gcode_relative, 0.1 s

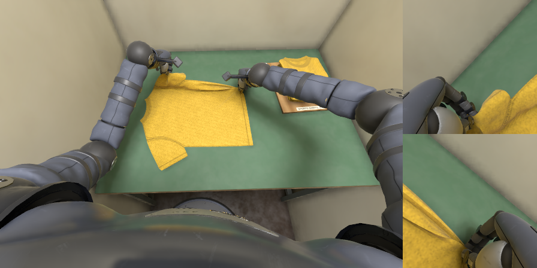R 661 -89 803, 3 0 -100, 99 14 3, 0, tips 17 48 121, 16 60 126, 5 53 124, -12 51 122, -28 53 110. L 637 216 875, 9 0 -100, -99 7 -9, 0, tips 11 -51 120, 21 -55 126, 4 -58 126, -12 -50 122, -28 -52 109. Base. Head 8 63. Camera 113 8 1416, 45 6 -89, 13 -99 0

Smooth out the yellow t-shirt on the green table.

T1 G91 G1 X1.4 Y0.0 Z-2.0
T1 M100 (thumb) -1.1 -4.5 3.2
T1 M100 (index) -0.4 1.9 1.4
T1 M100 (middle) -0.2 1.5 1.1
T1 M100 (ring) 0.0 1.0 0.0
T1 M100 (little) 0.0 1.0 0.0
